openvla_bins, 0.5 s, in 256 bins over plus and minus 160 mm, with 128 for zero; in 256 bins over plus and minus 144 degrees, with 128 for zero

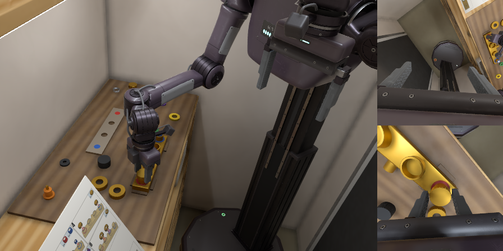R -144 150 997, -11 78 61, 64 53 -56, 45. L 178 -50 553, -11 79 61, -70 -50 52, 110. Base. Camera 809, 11 -79 -61

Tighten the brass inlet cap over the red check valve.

128 128 128 128 128 128 62 128 128 128 128 128 128 255 128 128 128
